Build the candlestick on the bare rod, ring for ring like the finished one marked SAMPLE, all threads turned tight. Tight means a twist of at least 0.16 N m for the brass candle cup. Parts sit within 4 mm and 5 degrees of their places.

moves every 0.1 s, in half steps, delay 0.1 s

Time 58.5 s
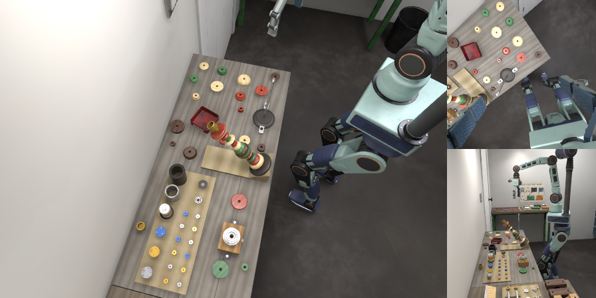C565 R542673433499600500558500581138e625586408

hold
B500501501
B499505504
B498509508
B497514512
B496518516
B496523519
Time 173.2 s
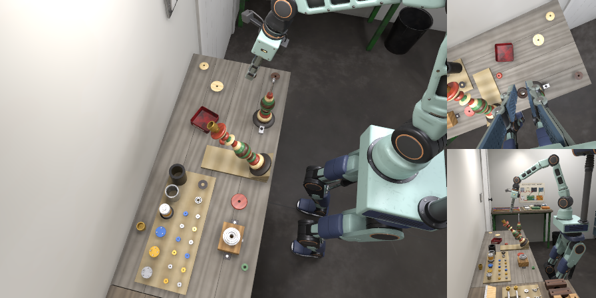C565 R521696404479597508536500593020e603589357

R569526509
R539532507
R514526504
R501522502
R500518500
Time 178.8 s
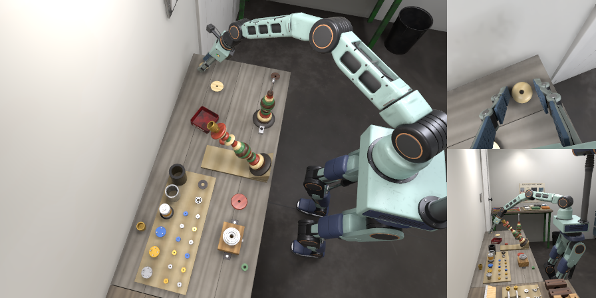C565 R477767472450584519536500593051e571666409

hold
hold
hold
hold
hold
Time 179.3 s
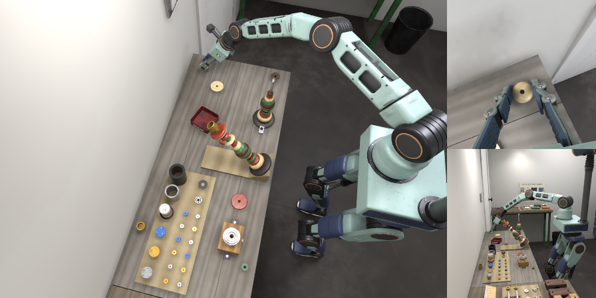C565 R477767472450584519536500593040e571665409

R500498500
R503486495500498500500
R511468489500494500500
R524446476500486500500
R536432461499478498500
R544426455499474498500
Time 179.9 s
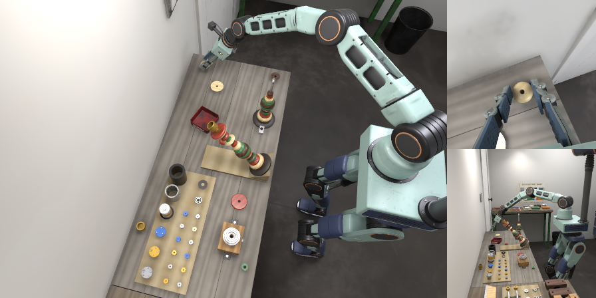C565 R479762470449584518533500594040e575657410

R545428454499472498500
R545432454497468500500
R544436455497466500500
R542438457497466500500
R541440455499466498500
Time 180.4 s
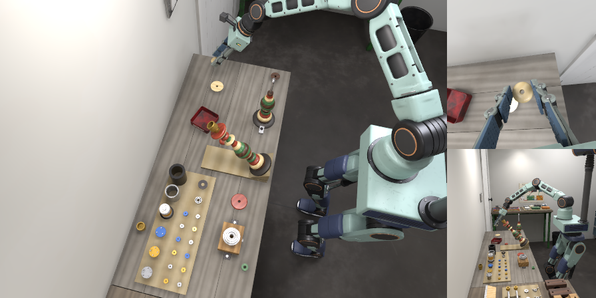C565 R491743458447584505508500600040e593639413

R541442458500464500500e558476503
R541442458498464501500
R541444458497466500500
R539444456497466500500
R539444456499464498500
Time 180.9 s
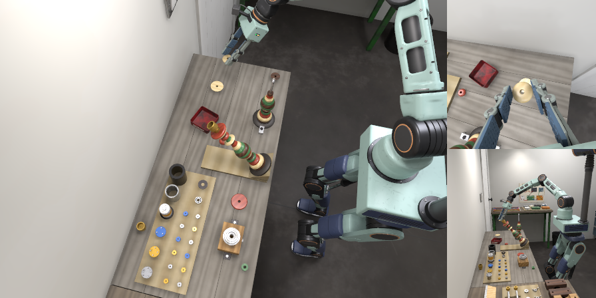C565 R503725445448584487474499596040e607630412

R541444458499464498500
R541444455497466500500
R542442454498466501500
R544442452500466500500
R546442448499468498500
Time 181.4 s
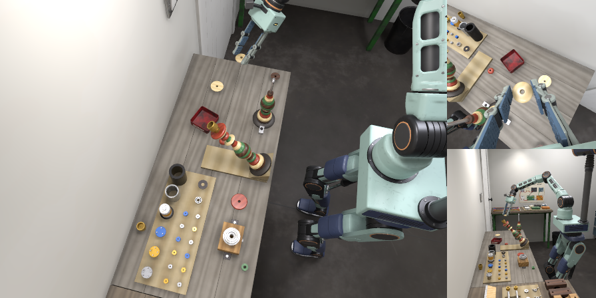C565 R514710433455585471445499583040e617624409

R547442447497470500500
R552446443497470500500
R557458437499472498500e540472476
R562474430499476498500
R556502435497486500500
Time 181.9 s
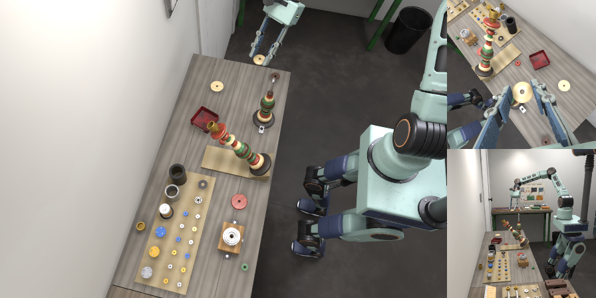C565 R528695418466585460424499565040e626615402

R546528448497494500500
R526536469
R510528490
R502524499
R501520502
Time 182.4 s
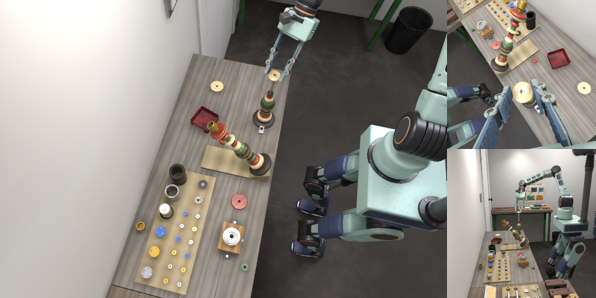C565 R538700406468585457420500559040e634612398

hold
R500502500
hold
hold
R500510500
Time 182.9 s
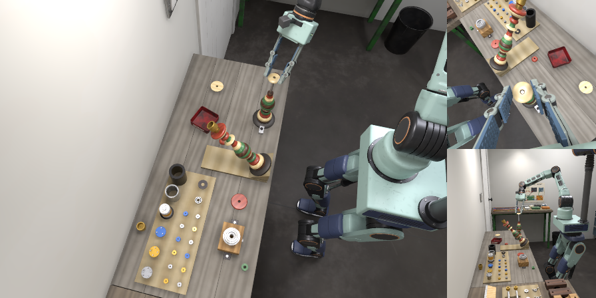C565 R538703407469585457420500559040e634613399

R500522500
R500536500
R500546500
R498556501
R501558502
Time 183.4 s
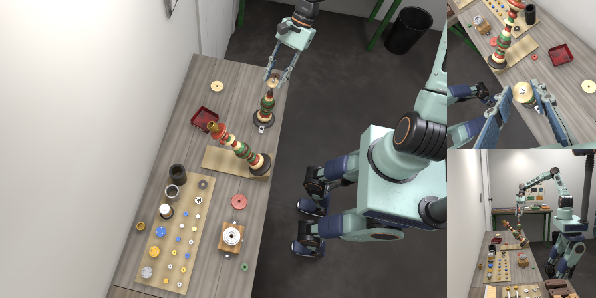C565 R538710406468585457420500559040e633616402

R500548500
R500532500500500500514
R500514500
hold
hold
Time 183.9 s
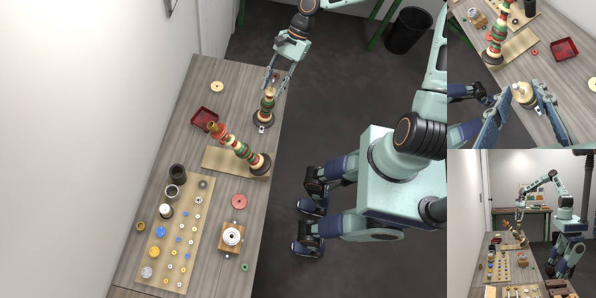C565 R538721407468584457420500559047e632621407

hold
hold
R492498486502500499500
R482496468503498498500
R474496441504498499497
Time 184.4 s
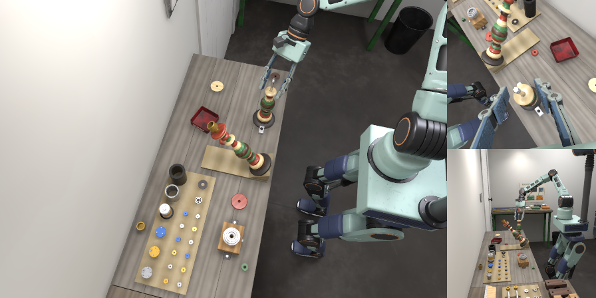C565 R537721405469585457419500559054e631620406

R470496420506498498485
R470494407506496495500
R472496400508494494494
R478500398508494494500
R483502394509494493500
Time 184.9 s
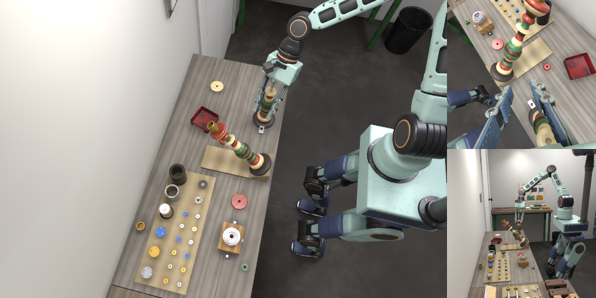C565 R529720381474589462417500556037e621610398

R487504396511494494500
R488506395511494494500
R489508396511494494500
R491512398511494494500
R492514397509494493500
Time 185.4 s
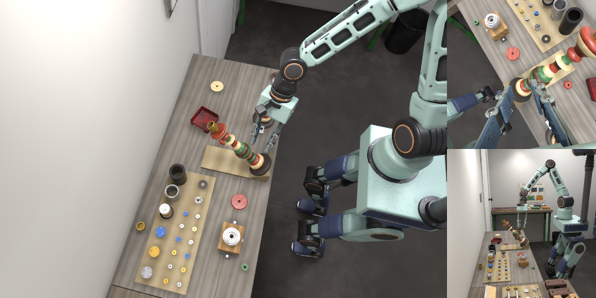C565 R526722354481593470414499552037e606599383

R492516397511494491500
R491520398512494493500
R491524395512492496500
R491526398511492494500
R489528399512494493500
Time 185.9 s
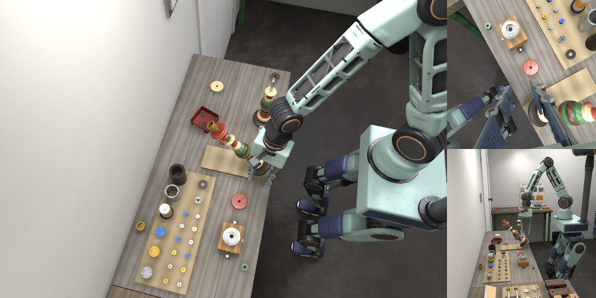C565 R524728323489597480411500546037e588596364

R488530397513494494500
R488532397512492496500e432526434
R488534397509492495500
R483534401509494495500
R482538402510496497500
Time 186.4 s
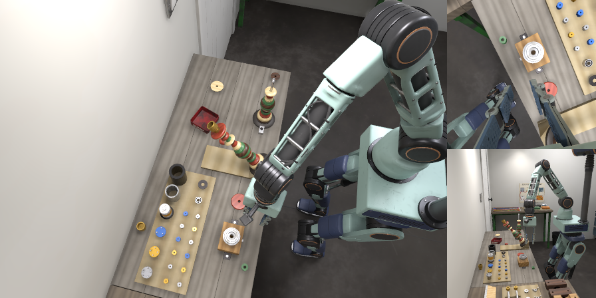C565 R520737295496600491408500540037e569602345

R481542405509496498500
R482548410508496497500
R480558416506496498500
R484570431504496499500
R489572450
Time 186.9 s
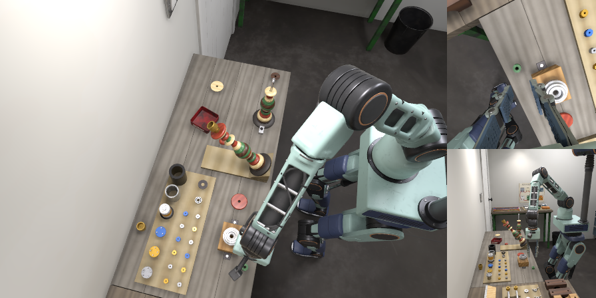C565 R515751270500600499407501537037e553617323

R492560473
R494542489
R499522498
hold
hold
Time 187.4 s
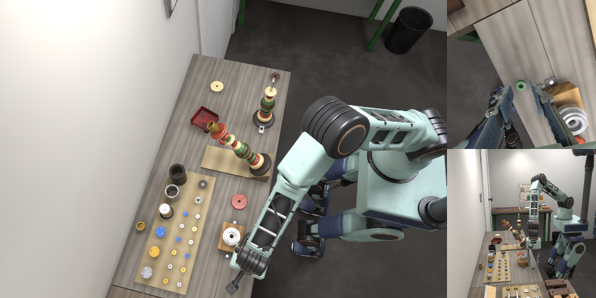C565 R514763265500600499407500536037e547628315

R500498500
R500500500
R500510500
R500520500
R500524500
R500522500500500500493
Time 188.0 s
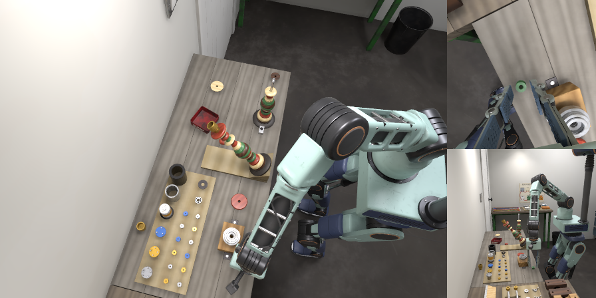C565 R514765265500600499407500536037e546629314

R500514500
R500508500
hold
hold
R502500499500500500479
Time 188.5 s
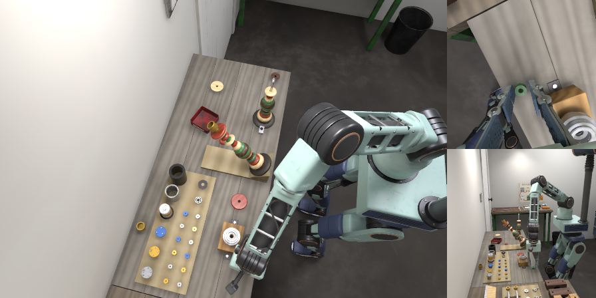C565 R514768265500600499407500536030e545631313

hold
R500500500
hold
hold
hold
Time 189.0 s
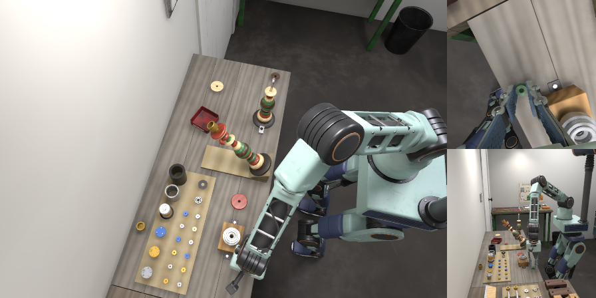C565 R514768265500600499407500536021e545631313

R500498500
R500484500
R501464502
R502438506
R501418512
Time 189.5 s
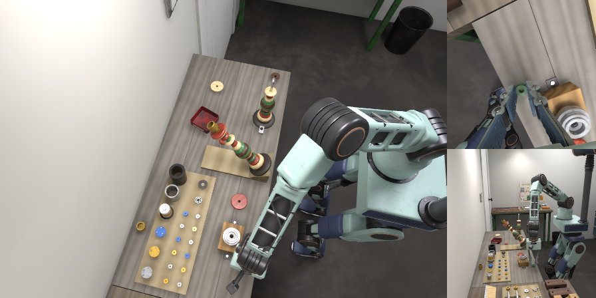C565 R514763265500600499407500536020e546629314

R503406523e532442544
R506404533e537440550
R508412549e542442553
R512426564e546446555
R515442580e549450558
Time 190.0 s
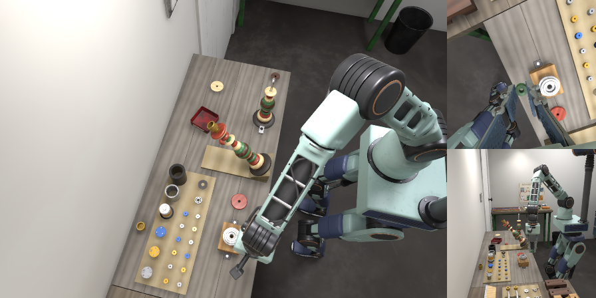C565 R516738274499600499407500536020e556612326

R516456592e550456557
R517468596e548462554
R517472596e550466550
R517472599e552470546
R518472600
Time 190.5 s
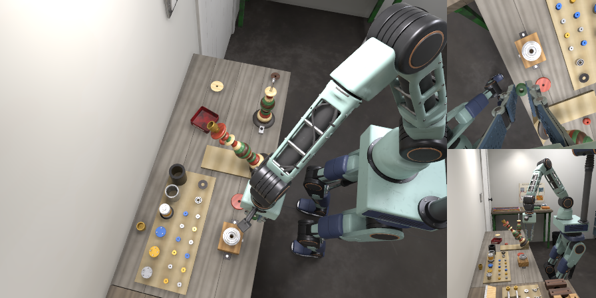C565 R520727300499600499407500536020e571600341

R517472599
R516472597
R517472599
R518474598
R517474599
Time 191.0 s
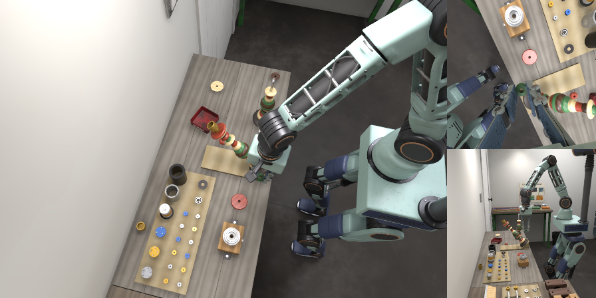C565 R524720325499600499407500536020e586593350

R517472599
R517472599
R518472598
R516474597
R515474600
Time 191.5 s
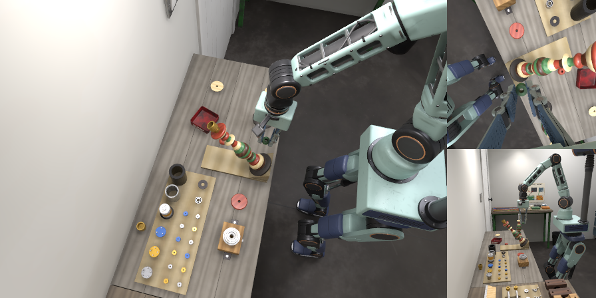C565 R529712352499600499407500536020e599589353

R517474599
R518474598
R517474599
R515476600
R518478600e510506533
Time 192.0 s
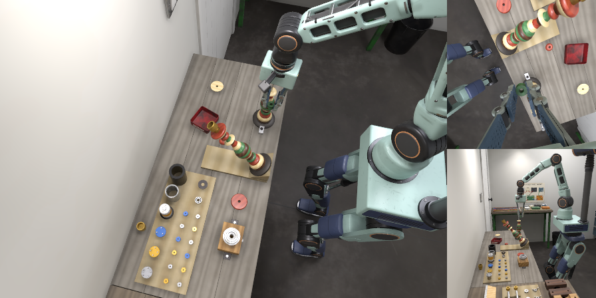C565 R534704383500600499407500536020e604589356

R517480596e510508535
R514484583e506508531
R511492565
R507504538
R501514514
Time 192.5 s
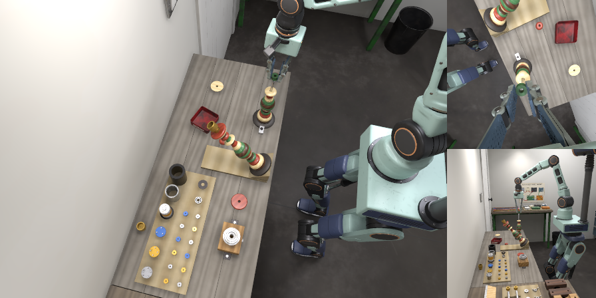C565 R538700405500600499407500536020e606591365

R500516503
R500516500
R500510500
hold
hold
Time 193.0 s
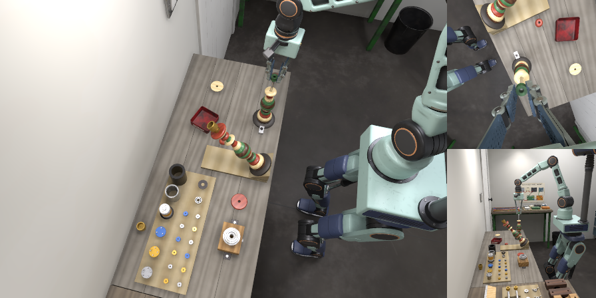C565 R538704406500600500407500536020e605592368

hold
R500512500
R500530500
R500550500
R500564500
R498558501
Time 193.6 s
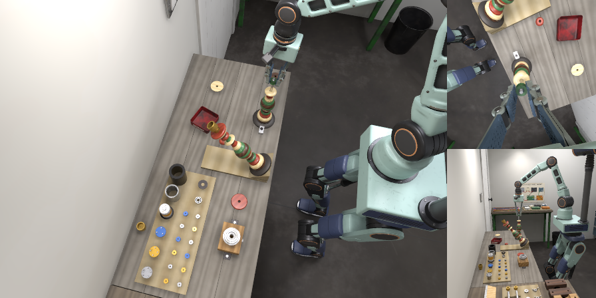C565 R538710406500600500407500536021e603594370

R501542502501500502513
R500520500
hold
R500500500
hold
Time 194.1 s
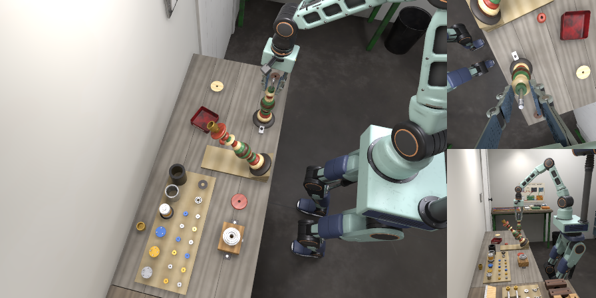C565 R538719406499600500407499536034e601596375

hold
R504496518
R506496536
R492498555498500501500
R472504561496500501505
R442518543496500501500
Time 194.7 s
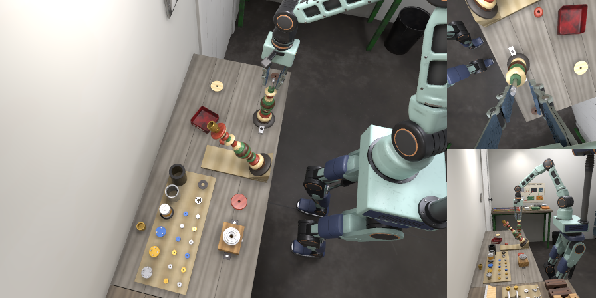C565 R537719413499600500407499536034e601598378

R422532514494500502508
R417542476492500503500
R423548451492500503504
R432552434492500506500
R442556426492500506500
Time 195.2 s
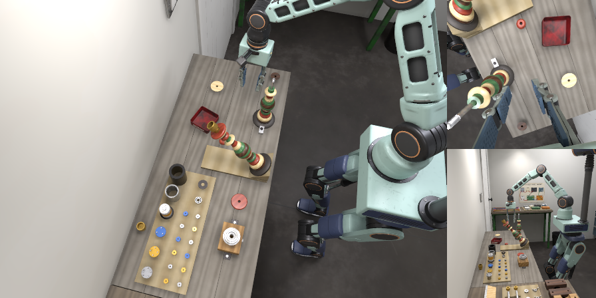C565 R519728413498600493407501536048e588611389

R449560426491500505500
R452562426489500506500
R456566428489500506500
R459568428492500503500
R462572433494500502500
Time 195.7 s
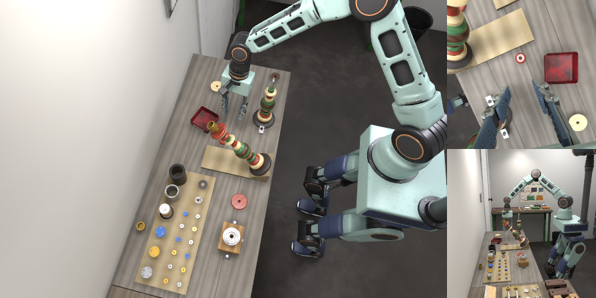C565 R505743395494599485407500536047e576621391

R464570439
R475556459
R486538476500500503500
R495520491
hold
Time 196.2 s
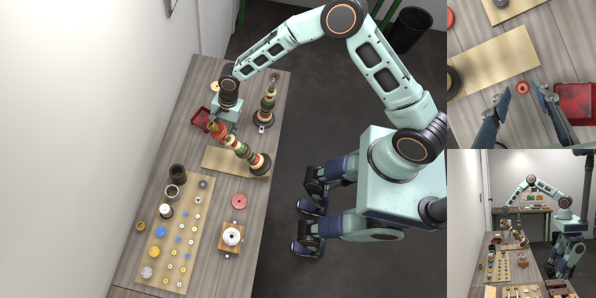C565 R497760380493598481407500536047e564631389

hold
hold
R500510500
R502520499
R499526498
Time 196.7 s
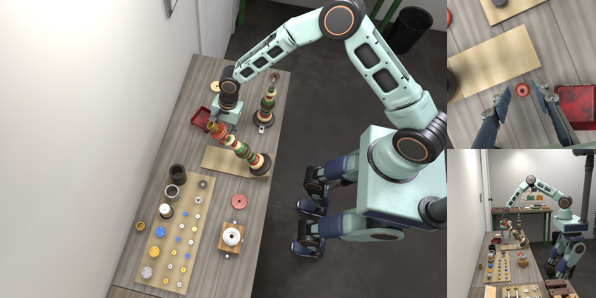C565 R496763379492598481407500536048e564632390

R500522500500500500493
R500514500
R500508500
hold
hold
